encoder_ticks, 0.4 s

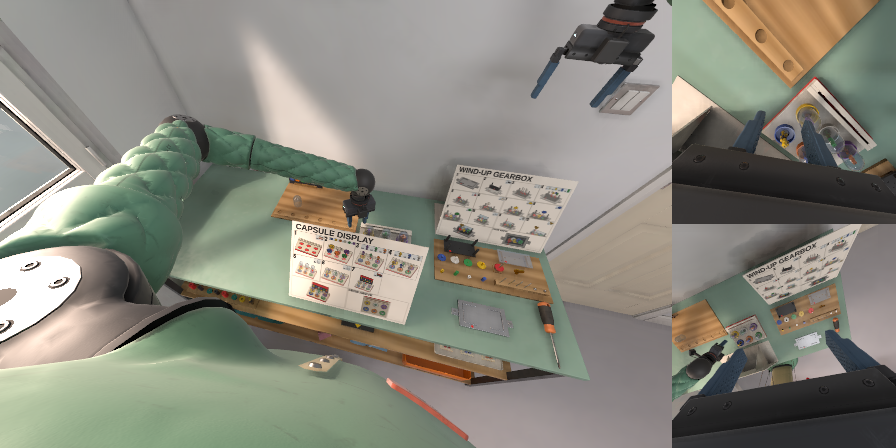R joints 105 44 -93 91 -80 97 -133, 851 -254 594, 0 0 -100, 0 -100 0, 110. L joints 73 43 -103 107 70 -71 108, 687 163 119, 0 0 -100, 63 -77 0, 51. Torso joints 866. Base. Head 22 52. Camera 137 28 837, 56 23 -79, 37 -93 0
3241,2548,992,3079,1142,3152,537,110,2882,2538,881,3262,2843,1241,3275,51,866,0,0,2048,2298,2639

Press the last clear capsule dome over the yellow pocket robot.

3241,2547,992,3079,1142,3152,536,110,2885,2618,876,3224,2868,1275,3156,51,865,0,0,2048,2298,2639
